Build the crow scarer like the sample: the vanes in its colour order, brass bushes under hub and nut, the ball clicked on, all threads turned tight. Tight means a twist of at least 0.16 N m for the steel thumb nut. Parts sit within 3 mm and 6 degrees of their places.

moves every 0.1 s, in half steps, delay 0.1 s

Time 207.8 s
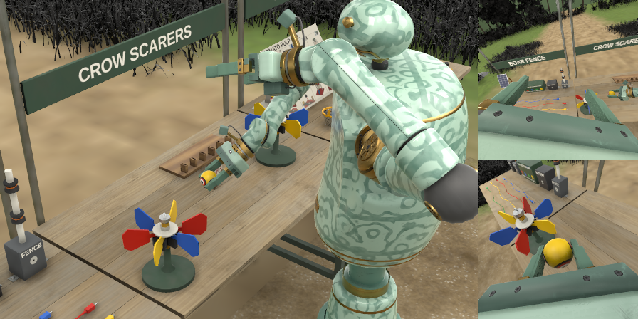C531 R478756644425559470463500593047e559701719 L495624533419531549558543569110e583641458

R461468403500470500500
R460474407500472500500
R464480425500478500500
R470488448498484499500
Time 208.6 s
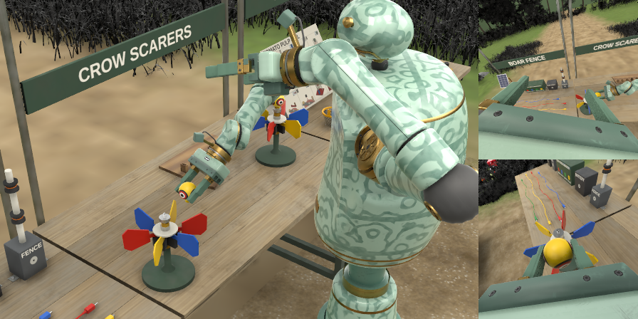C531 R466748618435558451440500580047e537700706 L495624533419531549558543569110e583641458

hold
R484498488
R467498474
R452500464
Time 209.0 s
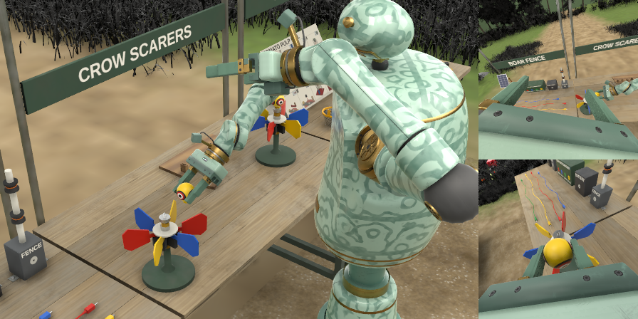C531 R463748615435559451440500580047e533700703 L496624533419531549558543569110e583641458

R444500458
R450498465
R463498473
R481500485
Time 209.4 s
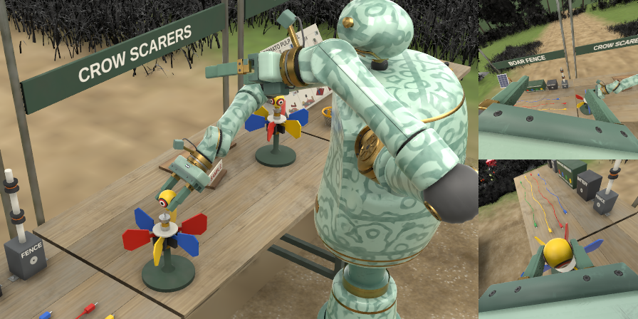C531 R453749608435559451440500580047e526700696 L495624533419531549558543569110e583641458

R491504492
R498512499
R500518500
R502514499
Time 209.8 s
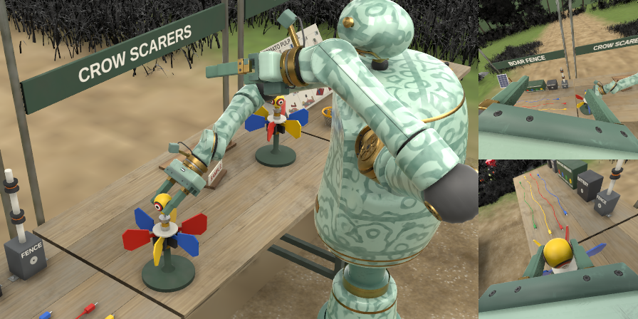C531 R451751606435559451440500580047e525701692 L495624533419531549558543569110e583641458

hold
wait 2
R500500500
R498502501
R498506501
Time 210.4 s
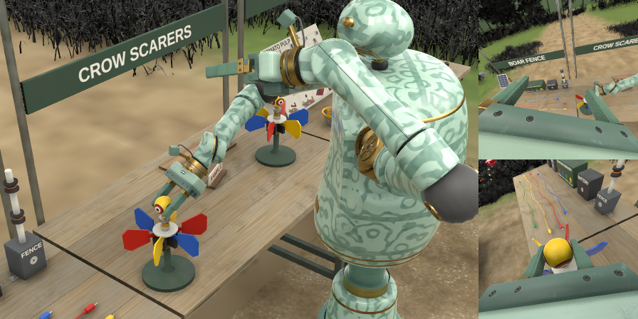C531 R451752606435559451440500580047e525702692 L495624533419531549558543569110e583641458

R499508498
R498512499
R497516497
R495520497
